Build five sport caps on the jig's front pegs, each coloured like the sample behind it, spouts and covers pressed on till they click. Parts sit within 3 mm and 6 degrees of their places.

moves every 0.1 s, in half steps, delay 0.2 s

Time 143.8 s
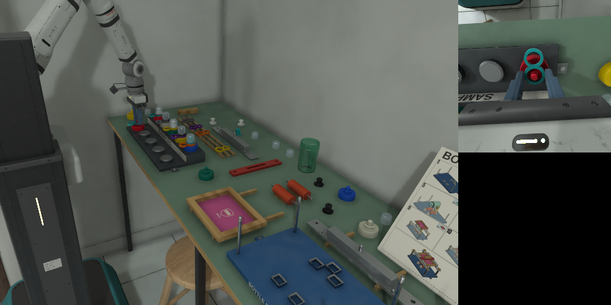C528 R410657606500600500448500585035e383520563

hold
hold
R500498500500500500510
R500500500500500500508
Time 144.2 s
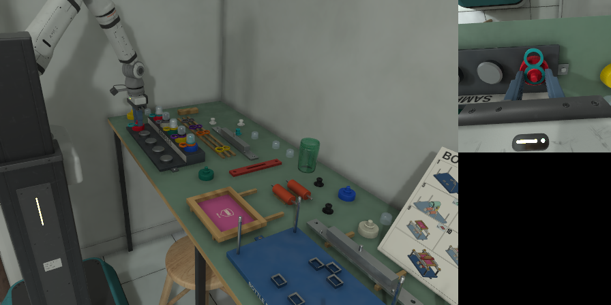C528 R410658606500600500448500585035e383521563

hold
hold
R500494500500502500500
R503470500498510501500
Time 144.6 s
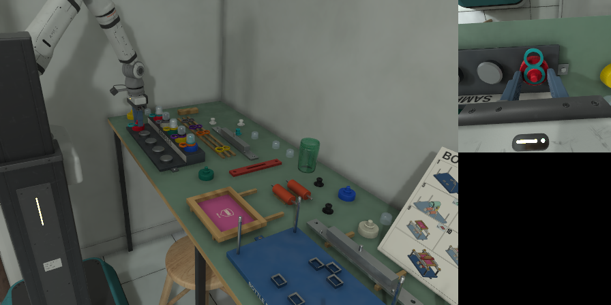C528 R410658606500600500448500585043e383521563

R510444502498520504495
R535422510497542508500
R562414518495566512500
R589422527496582517500
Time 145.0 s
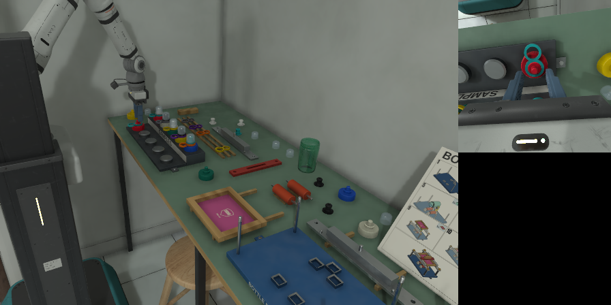C528 R412648607497600499461500592038e382517559

R600436531498588520500
R604454532501592520500
R604464532504592520500
R600474531507592518500
